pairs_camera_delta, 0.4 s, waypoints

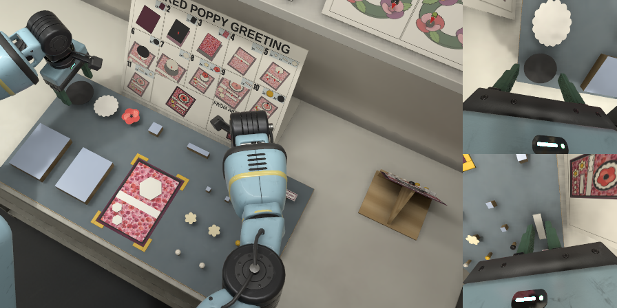R 35 40 1160, 0 43 90, 47 -80 37, 23. L -380 -165 1239, 0 42 91, -48 80 -37, 79. Base. Camera 1107, 0 -42 -91

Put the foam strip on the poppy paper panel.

R: position x=+0 y=+0 z=+0 rotation rx=+0.4 ry=+0.0 rz=+0.0 grip=-12 | L: position x=+0 y=+0 z=+0 rotation rx=-0.2 ry=-0.1 rz=+0.0 | base forward=+0 left=+0 turn_left=+0.0
